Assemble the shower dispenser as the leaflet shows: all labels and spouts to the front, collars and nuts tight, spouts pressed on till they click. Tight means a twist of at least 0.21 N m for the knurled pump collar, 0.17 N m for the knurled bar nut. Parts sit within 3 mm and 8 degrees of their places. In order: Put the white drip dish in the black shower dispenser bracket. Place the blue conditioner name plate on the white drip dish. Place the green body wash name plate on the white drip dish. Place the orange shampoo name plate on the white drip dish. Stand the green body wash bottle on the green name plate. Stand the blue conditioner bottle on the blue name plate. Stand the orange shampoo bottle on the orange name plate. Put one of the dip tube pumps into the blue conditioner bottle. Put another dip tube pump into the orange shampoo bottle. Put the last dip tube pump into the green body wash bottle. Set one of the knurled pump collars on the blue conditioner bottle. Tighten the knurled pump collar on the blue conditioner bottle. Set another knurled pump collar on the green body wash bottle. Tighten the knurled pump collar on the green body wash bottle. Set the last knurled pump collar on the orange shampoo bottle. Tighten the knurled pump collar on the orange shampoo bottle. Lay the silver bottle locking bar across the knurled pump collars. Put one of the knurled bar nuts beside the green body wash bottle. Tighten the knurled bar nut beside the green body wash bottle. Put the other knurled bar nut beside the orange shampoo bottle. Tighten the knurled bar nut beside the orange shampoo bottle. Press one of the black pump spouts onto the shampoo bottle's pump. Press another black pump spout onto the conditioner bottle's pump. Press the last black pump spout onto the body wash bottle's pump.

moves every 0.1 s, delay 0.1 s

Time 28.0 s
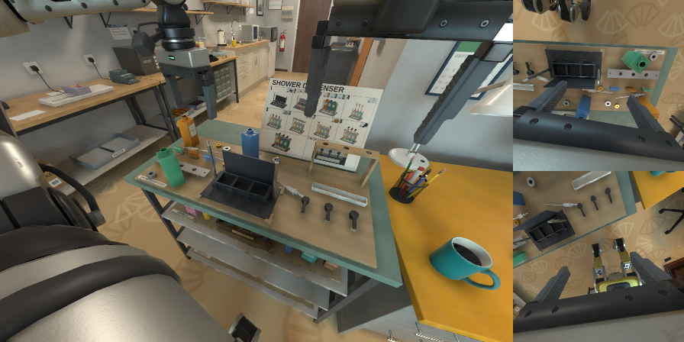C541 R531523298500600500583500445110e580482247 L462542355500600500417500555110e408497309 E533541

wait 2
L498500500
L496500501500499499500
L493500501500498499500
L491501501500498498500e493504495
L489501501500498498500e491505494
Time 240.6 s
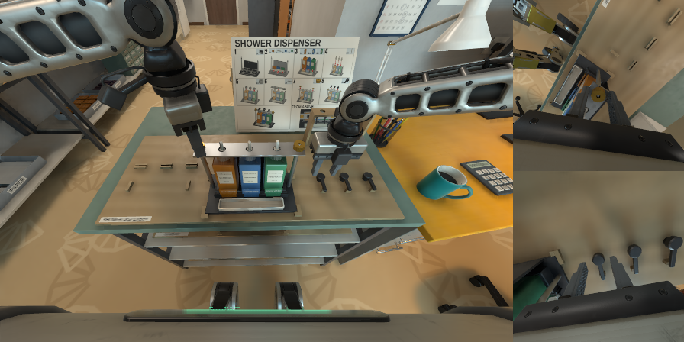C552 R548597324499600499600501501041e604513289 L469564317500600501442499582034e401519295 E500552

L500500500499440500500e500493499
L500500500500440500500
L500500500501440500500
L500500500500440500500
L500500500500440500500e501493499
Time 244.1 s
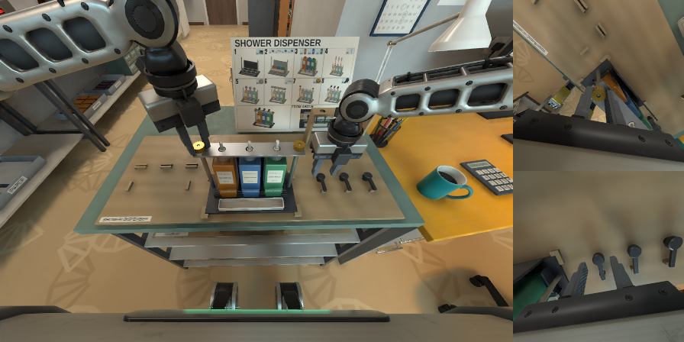C552 R548597324499600499600501501041e604513289 L470565317500600500592500539023e402523296 E500552

L499500500500560500500
L499500500500560500500e500502500
L499500500500560500500
L500500500500560500500
L500500500500556500500
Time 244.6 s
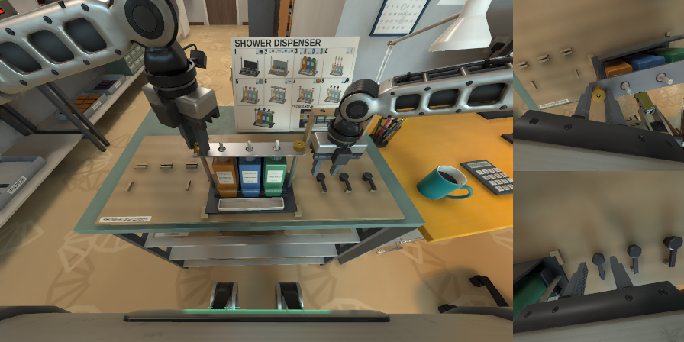C552 R548597324499600499600501501041e604513289 L469565317500600500583500445023e402524296 E500552

L500500500500536500500
L500500500500510500511
L500500500500480500500e498497499
L500500500500457500500
L500500500500446500500
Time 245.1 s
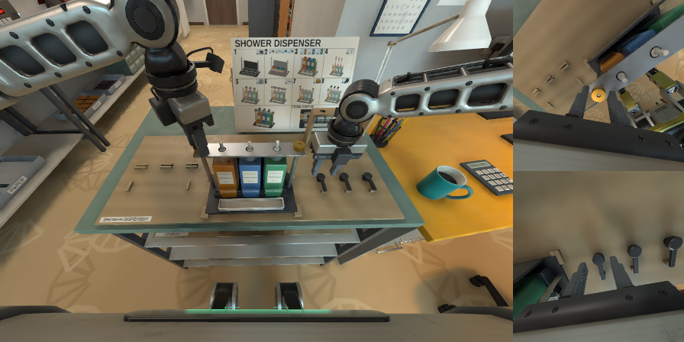C552 R548597324499600500600501501041e604513289 L470565317500600500576500435034e402525296 E500552

L500500500500444500500e499495499
L500500500500443500500
L500499500500443500500
L500500500500444500500
L500500500500444500500e499495499
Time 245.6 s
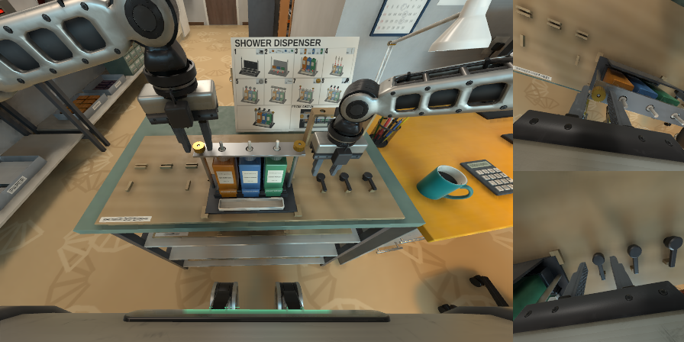C552 R548597324499600499600501501041e604513289 L470564317500600500597500523034e402523296 E500552

L500500500500444500500
L500500500500444500500
L500500500500444500500
L500500500500444500500e499495499
L500500500500444500500
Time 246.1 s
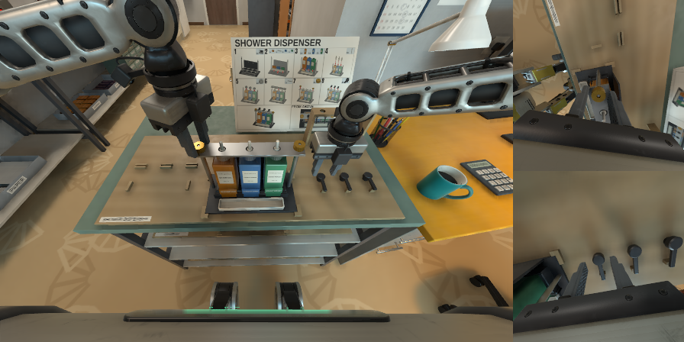C552 R548597324499600499600501501041e604513289 L470565317500600500521500598034e402521295 E500552

L500500500500444500500
L500500500499443500500e500494499
L500500500500443500500
L500500500500444500500
L500500500500444500500
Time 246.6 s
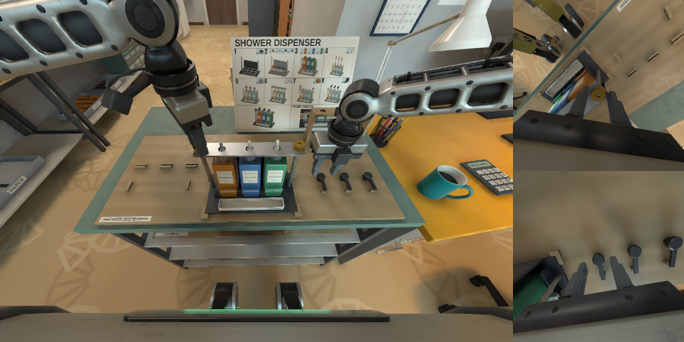C552 R548597324499600499600501501041e604513289 L470565317500600500427500568034e401518295 E500552

L500500500500444500500
L500500500500448500500e500494499
L500500500500467500500
L500500500500487500500
L500500500
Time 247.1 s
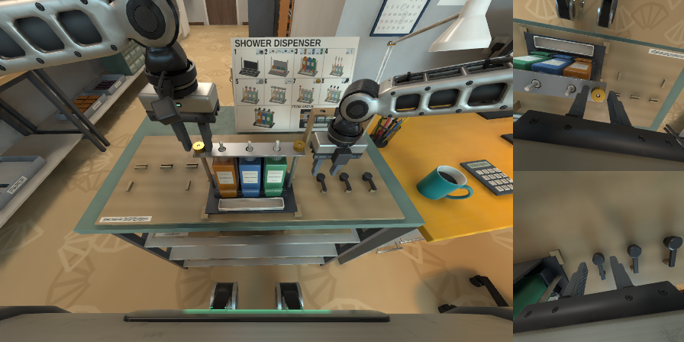C552 R548597324499600500600501501041e604513289 L469565317500600500400500504034e401517295 E500552

hold
L500500500500504500478
L500500500500523500500
L500500500500544500500
L500500500500555500500
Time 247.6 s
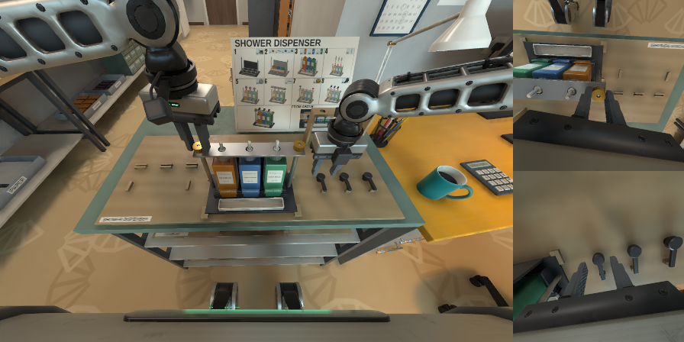C552 R548597324499600499600501501041e604513289 L470565317500600500403500526023e401517295 E500552

L500500500500557500500e499502500
L500500500500557500500
L500500500500556500500
L500500500500556500500
L500500500500557500500
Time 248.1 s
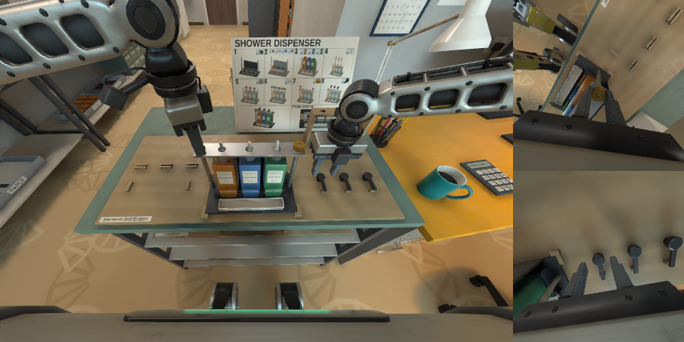C552 R548597324499600500600501501041e604513289 L470565317500600500472500596023e402520295 E500552

L500500500500557500500e500501500
L500500500500557500500
L500500500500557500500
L500500500500556500500
L500500500500556500500
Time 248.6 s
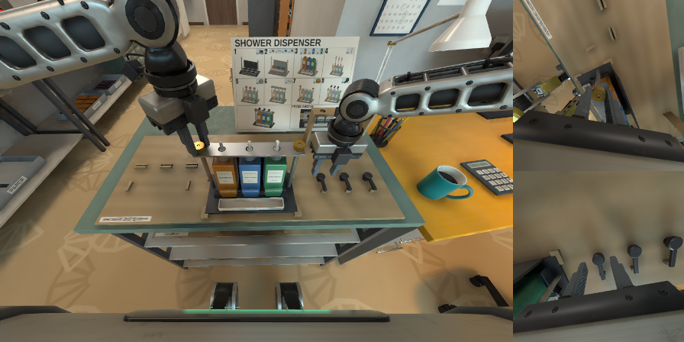C552 R548597324499600499600501501041e604513289 L470565317500600500576500565023e402522296 E500552

L500500500500557500500e500501500
L500500500500557500500
L500500500500557500500
L500500500500557500500
L500500500500555500500
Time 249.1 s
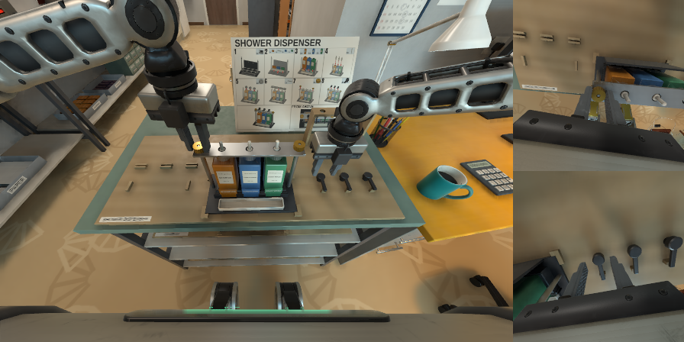C552 R548597324499600499600501501041e604513289 L470565317500600500595500468025e402524296 E500552

L500500500500542500500
L500500500500528500500e500500500
L500500500500521500500
L500500500500519500500
L499500500500519500500
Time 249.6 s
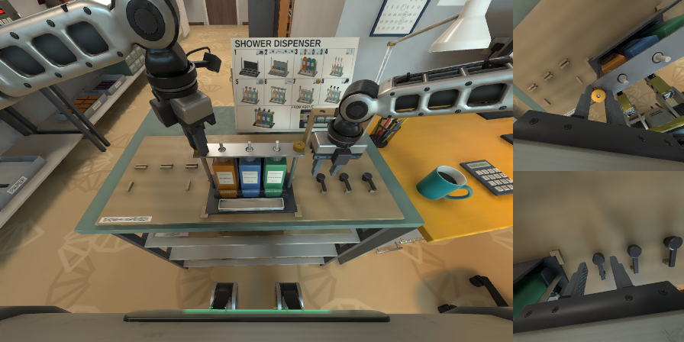C552 R548597324499600500600501501041e604513289 L470565317500600500567500426024e402525296 E500552

L500500500500518500500
L500500500500511500500
L500500500
hold
hold
L500500500500477500511
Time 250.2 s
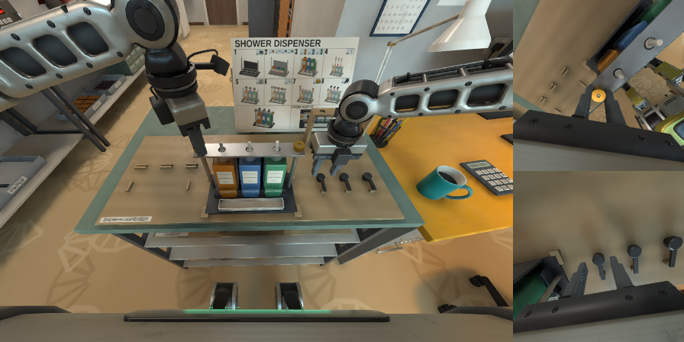C552 R548597324499600499600501501041e604513289 L470565317500600500551500414023e402526296 E500552

L500500500500452500500e499494499
L500500500500441500500
L499500500500441500500
L500500500500441500500
L500500500500440500500e501496500
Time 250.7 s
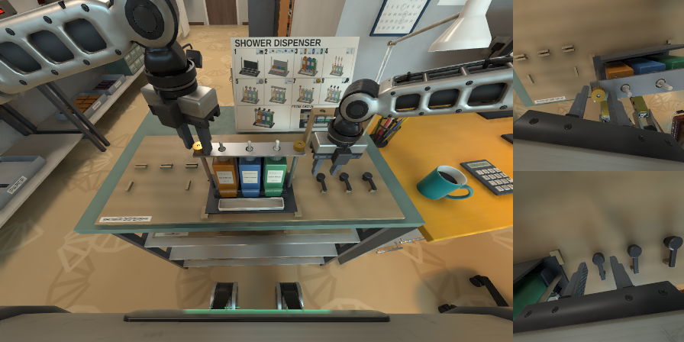C552 R548597324499600499600501501041e604513289 L469565317500600500596500473034e402524296 E500552

L500500500500440500500
L500500500500440500500
L500500500500441500500e499494499
L500500500500441500500
L500500500500440500500
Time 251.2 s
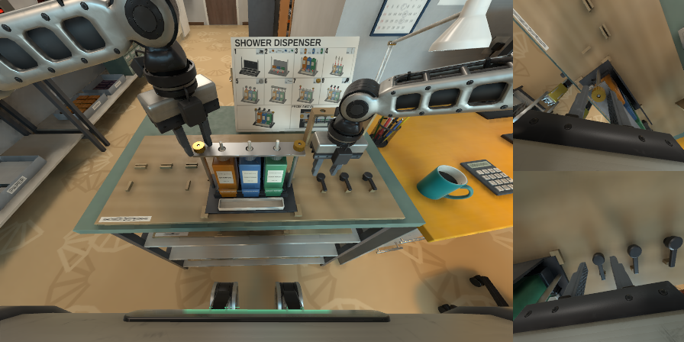C552 R548597324499600499600501501041e604513289 L470565317500600500568500573034e402522296 E500552

L500500500500444500500
L500500500500465500500
L500500500500487500500
hold
hold
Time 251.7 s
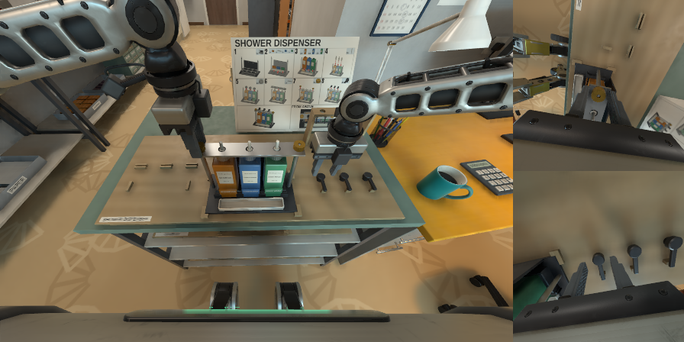C552 R548597324499600499600501501041e604513289 L469565317500600500500500600034e402521295 E500552

L500500500500525500478e500500500
L500500500500549500500
L500500500499559500500
L500500500500557500500e502502501
L500500499500544500500
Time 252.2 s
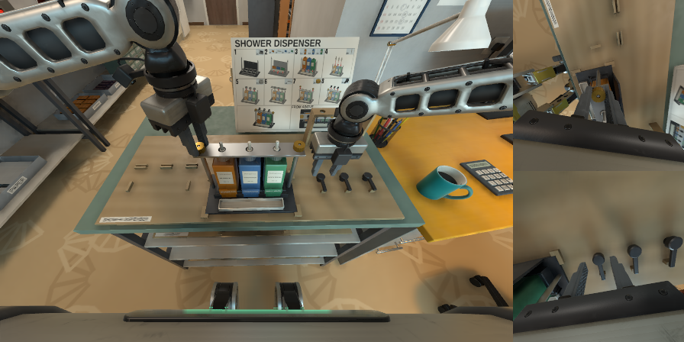C552 R548597324499600500600501501041e604513289 L469565317500600500553500585024e402522296 E500552

L500500499500530500500
L500500499500522500500
L500500500500520500500
L500500500500520500500
L500500500500493500500
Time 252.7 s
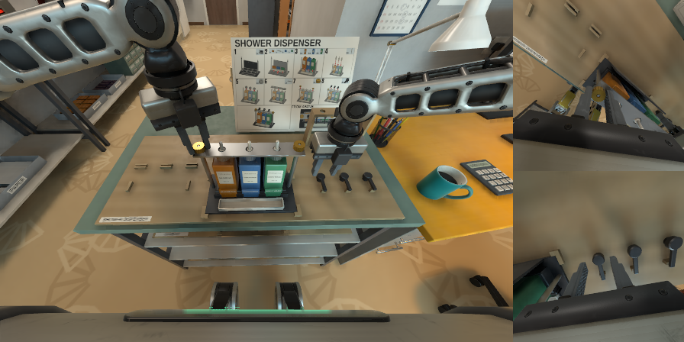C552 R548597324499600499600501501041e604513289 L470565317500600500592500540024e402523296 E500552

hold
hold
L500500500500500500500
hold
L500500500500511500500
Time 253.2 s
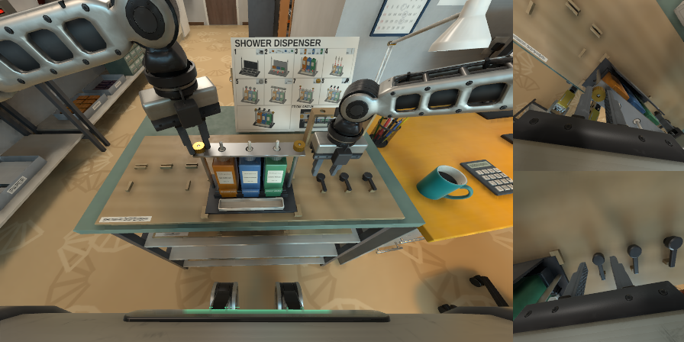C552 R548597324499600499600501501041e604513289 L470565317500600500588500548023e402523296 E500552

L500500500500534500500
L500500500500542500500
L500500500500525500500
L500500500500508500510
hold
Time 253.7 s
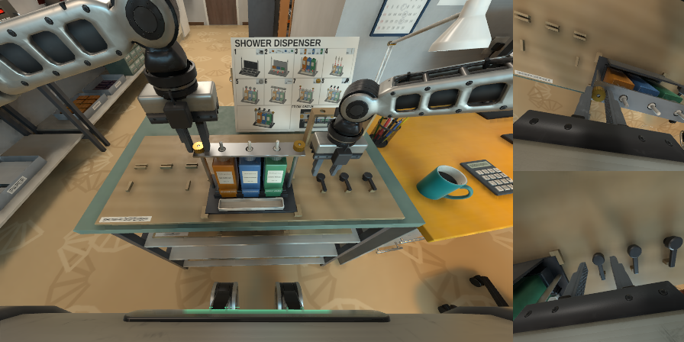C552 R548597324499600499600501501041e604513289 L470565317500600500600500507024e402524296 E500552

hold
hold
R500504500 L499498500
R500512500 L498494500500499500500e497494498
R501516501 L493488498500496500500
R501515501 L484481495500491500500
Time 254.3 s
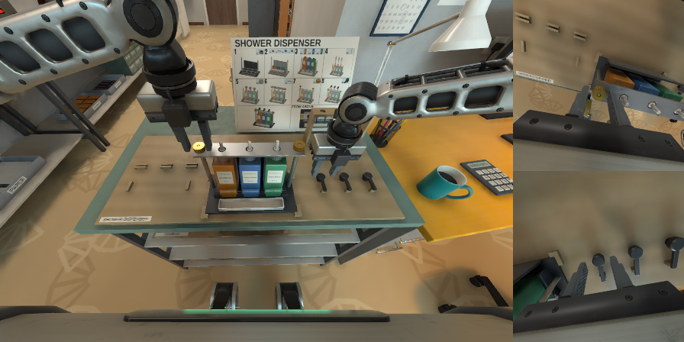C552 R548600324500600499600501501041e603515290 L469563317500600500600500507034e401523295 E500552

R500510500 L472478490500485500515
L461481485500478500500
R500500500500499500470 L454488483500476500500
L453495483499480500500
L459500485499486500500
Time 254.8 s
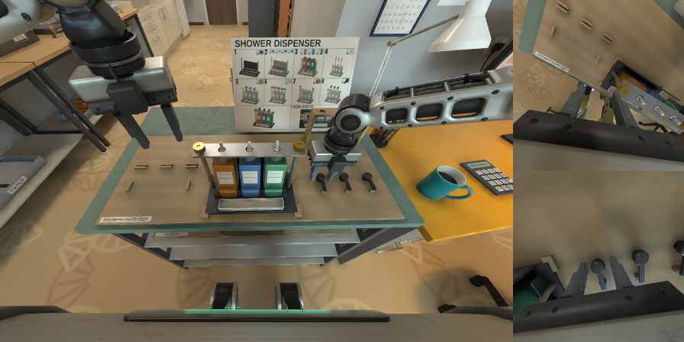C552 R548604325499600499600501502023e603517290 L451555311500600501592499540050e386521280 E500552

L470503489
L482504494500498501500
L492502498
R500498500
R500493500
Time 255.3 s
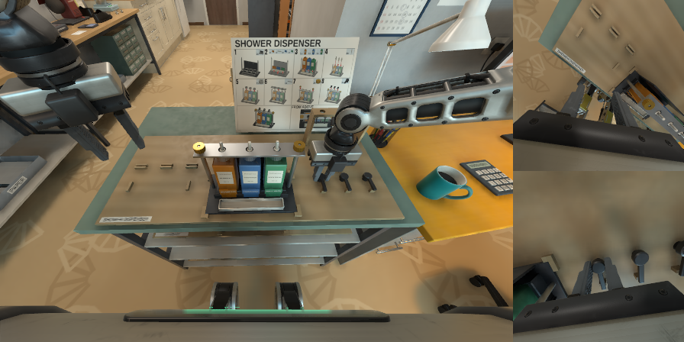C552 R548604325499600499600501502022e603516290 L439556307500600501588500548050e380522272 E500552

R498483501
R495470503
R490458504
R485448506e492475499
R481444507e487472501
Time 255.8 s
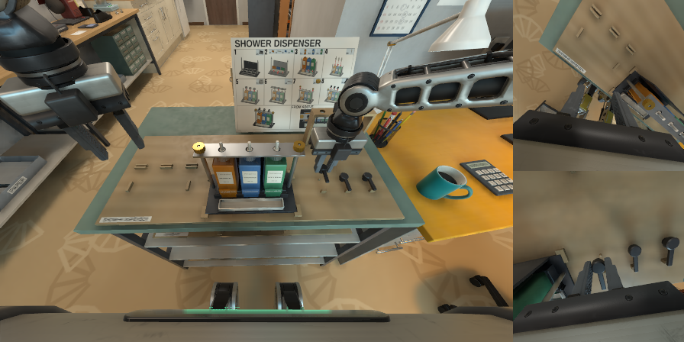C552 R545589326499600499600501502022e602509289 L439556307500600500588500548050e380522272 E500552

R478444507e484474502
R473449504e480477505 Le499497498
R463459500e473479509
R453469495
R445478491501500500500
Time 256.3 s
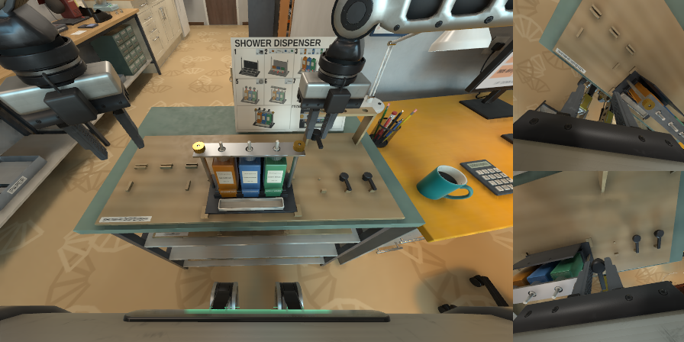C552 R530563328500600499600500502022e589496293 L439555307500600500588500548050e380522272 E500552

R442483489
R440485488e451487511
R440486488e449488508
R440488487e448491505
R446494487
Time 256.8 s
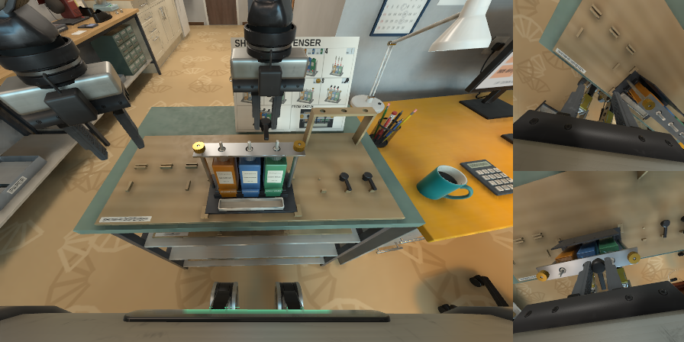C552 R499554322500600500600500502022e563490298 L439555307500600500588500548050e380522272 E500552

R457503488
R471510491
R486512496
R495509499
hold
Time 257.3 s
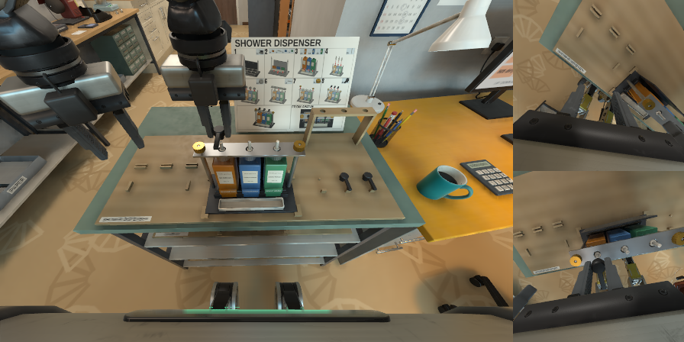C552 R482556317500600500600500502022e551492300 L439555307500600500588500548050e380522272 E500552

hold
hold
R501501500
R501502500500500499500
R500503500
R500504500
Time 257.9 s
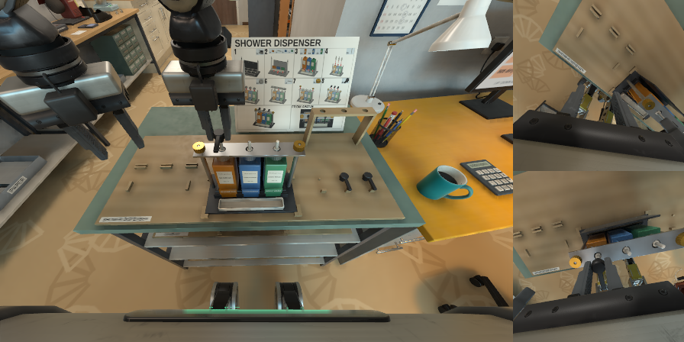C552 R482557317500600500600500502022e551493300 L439555307500600500588500548050e380522272 E500552

R500505500
R500505500
R500505500
R500506500
R500506500
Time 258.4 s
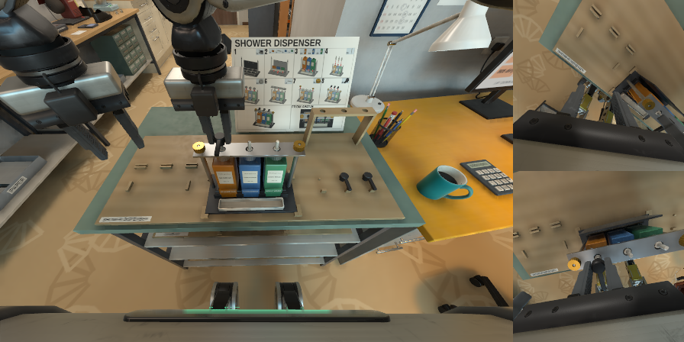C552 R482560317500600500600500502022e551494300 L439555307500600500588500548050e380522272 E500552

R500506500
R500507500
R500509500
R501510500499500499500
hold
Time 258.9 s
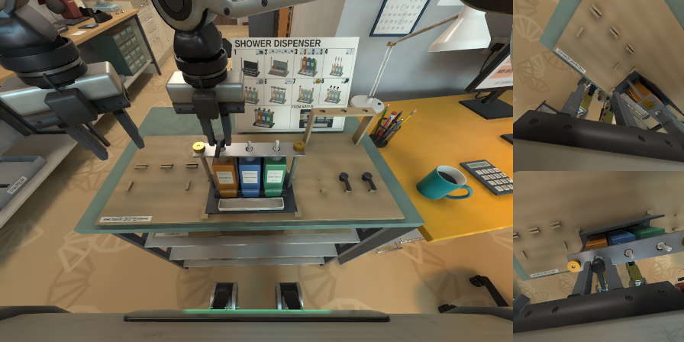C552 R482561318500600501600500502022e551494301 L439555307500600501588500548050e380522272 E500552

hold
R501504500
R501500500500500500511e500496498
R501499500
hold
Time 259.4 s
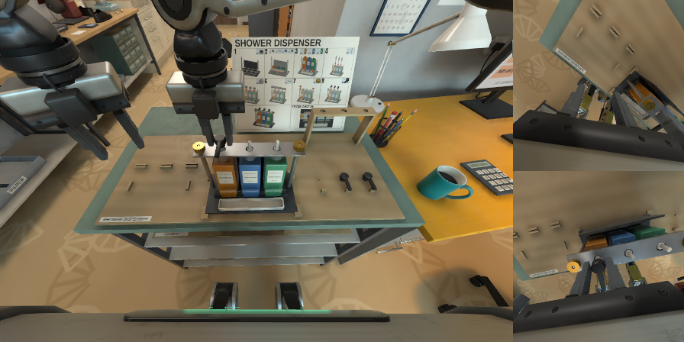C552 R482561317500600500600500502033e551494300 L439555307500600500588500548050e380522272 E500552

hold
R500499500
R501494501
R505488501
R517482504
R531479507500500500506
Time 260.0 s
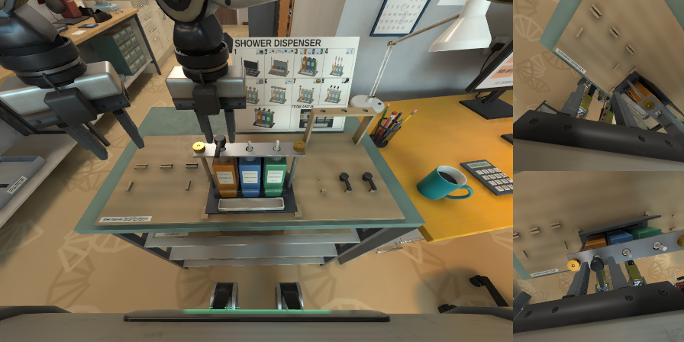C552 R483558318500600500600500502033e552492300 L439555307500600500588500548050e380522272 E500552

R546482512
R556489515e548497492
R562495517e551500489
R563499516499500500500e550505488
R560508513e547510488
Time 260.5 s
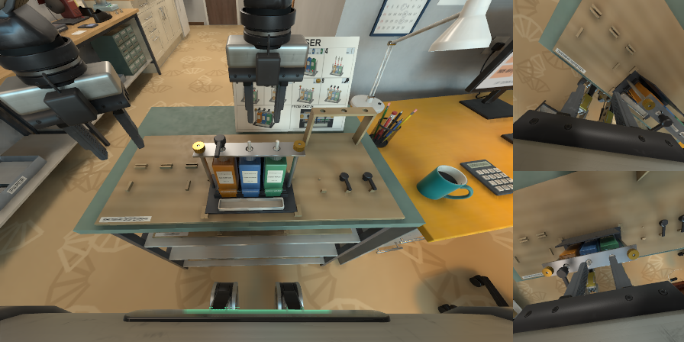C552 R507551324500600500600500502039e574490296 L439555307500600500588500548050e380522272 E500552

R557519508e543514487
R552531503
R548541499
R546546497
R546547497
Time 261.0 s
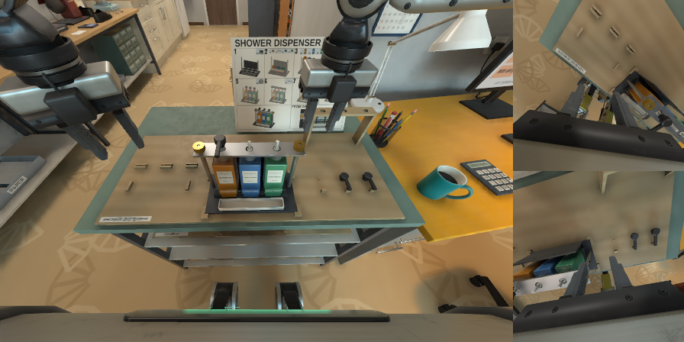C552 R539565327500600500600500502039e601502287 L439555307500600500588500548050e380521272 E500552

R545547496e528522483
R544547496
R539544497
R532540497
R520529498
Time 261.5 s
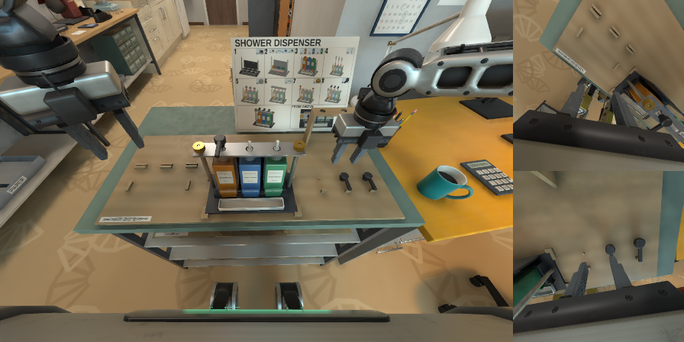C552 R560587325500600499600500502039e612512280 L439555307500600500588500548050e380521272 E500552

R510518500
R503508500
hold
hold
hold
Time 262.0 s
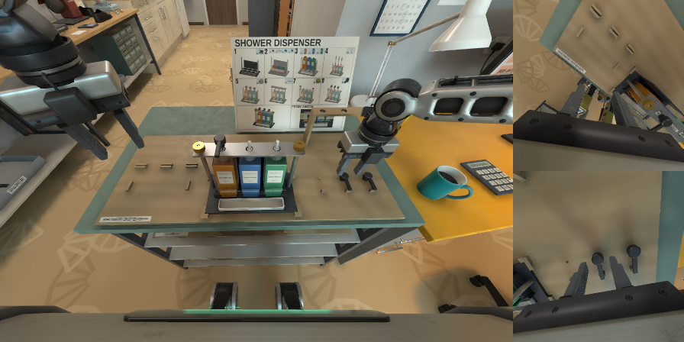C552 R566597325500600500600500502039e614516278 L439555307500600500588500548050e380521272 E500552

hold
R499508501
R499516502
R500517502
R500513501
R500507500
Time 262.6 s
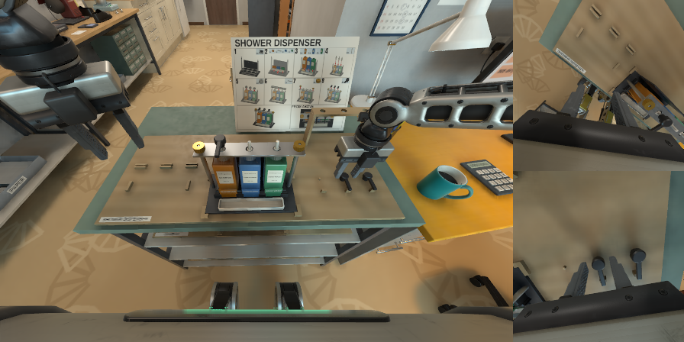C552 R566601325500600499600500502039e614518280 L439555307500600500588500548050e380521272 E500552

R500502500500500500472
R500500500
hold
hold
R500499500
R500495500
